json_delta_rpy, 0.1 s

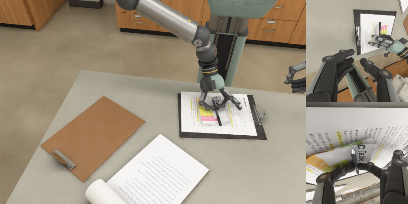R 506 -51 13, 44 31 -84, -22 95 23, 3, tips 0 -13 129, 23 91 138, 0 8 131, -23 86 142. L 465 193 158, -2 -48 -88, -3 -88 48, 15, tips 0 17 145, 23 -15 147, 0 -15 147, -23 -15 147. Camera 1222 -184 781, -68 -12 -73, -17 99 0

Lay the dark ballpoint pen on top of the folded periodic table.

{"right": {"position": {"x": 0.0, "y": 0.1, "z": 3.6}, "grip": 0.00}, "left": {"grip": 0.11}}
